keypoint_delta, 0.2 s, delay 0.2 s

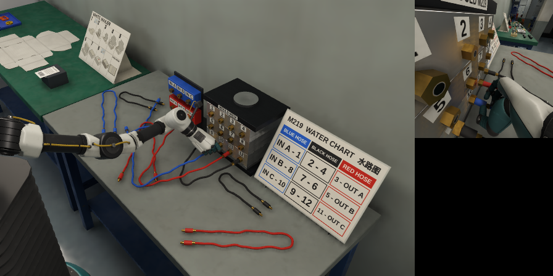R 40 1104 1274, 38 85 36, 68 1 -74, 5, tips 18 35 105, 18 65 107, 7 44 66, -10 41 58, -22 40 53. Base. Camera 2010, 1 64 77, 100 -1 0

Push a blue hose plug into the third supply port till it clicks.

R494486494497501505504501498t500495501i500500500m500500507r500500503l500500503 B500500500
